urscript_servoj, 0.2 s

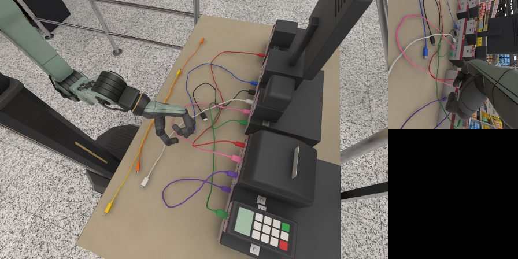R joints 103 8 117 15 -73 -77, -15 -576 138, -48 -53 -70, 77 -64 -5, 8, tips 22 37 129, 23 76 130, 8 53 90, -13 48 79. Torso joints 654. Base. Camera -219 -719 679, 42 20 -89, 35 -94 -5
servoj([1.7890, 0.1454, 2.0427, 0.2618, -1.2784, -1.3480])
rq_move(236)
set_thumb([0.022, 0.037, 0.129])
set_index([0.023, 0.076, 0.130])
set_middle([0.008, 0.053, 0.090])
set_ring([-0.013, 0.048, 0.079])
set_torso([0.654])
set_base([0.000, 0.000, 0.0000])

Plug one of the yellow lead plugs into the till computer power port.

servoj([1.7837, 0.1117, 2.0566, 0.2130, -1.2512, -1.2887])
rq_move(235)
